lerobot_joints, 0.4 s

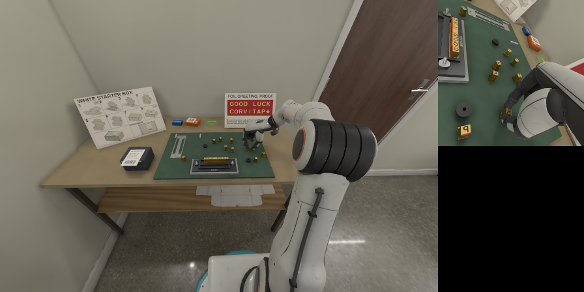R joints 19 21 91 23 71 -108, 663 -59 45, 2 2 -100, 63 77 3, 0, tips 21 52 176, 27 82 178, 5 61 102, -14 57 90, -30 56 82. Torso joints 313. Base. Head -3 40. Camera 27 152 590, 77 -3 -64, -4 -100 0
{"j1.pos": 18.9, "j2.pos": 21.0, "j3.pos": 90.9, "j4.pos": 22.7, "j5.pos": 71.0, "j6.pos": -108.5, "grip.pos": 0, "thumb_x.pos": 20.6, "thumb_y.pos": 52.5, "thumb_z.pos": 175.8, "index_x.pos": 26.8, "index_y.pos": 82.2, "index_z.pos": 177.7, "middle_x.pos": 5.4, "middle_y.pos": 61.4, "middle_z.pos": 102.0, "ring_x.pos": -14.1, "ring_y.pos": 57.1, "ring_z.pos": 90.2, "little_x.pos": -30.1, "little_y.pos": 56.0, "little_z.pos": 81.6, "t1.pos": 313.2, "forward.pos": 0.0, "left.pos": 0.0, "turn_left.pos": 0.0, "pan.pos": -2.5, "tilt.pos": 39.9}

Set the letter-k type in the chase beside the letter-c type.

{"j1.pos": 18.9, "j2.pos": 20.5, "j3.pos": 90.2, "j4.pos": 22.0, "j5.pos": 72.1, "j6.pos": -108.0, "grip.pos": 0, "thumb_x.pos": 23.3, "thumb_y.pos": 65.6, "thumb_z.pos": 172.2, "index_x.pos": 25.7, "index_y.pos": 69.2, "index_z.pos": 172.8, "middle_x.pos": 7.9, "middle_y.pos": 61.4, "middle_z.pos": 95.2, "ring_x.pos": -14.1, "ring_y.pos": 58.1, "ring_z.pos": 84.0, "little_x.pos": -29.4, "little_y.pos": 57.5, "little_z.pos": 76.6, "t1.pos": 313.4, "forward.pos": 0.2, "left.pos": 0.0, "turn_left.pos": 0.0, "pan.pos": -2.5, "tilt.pos": 39.9}
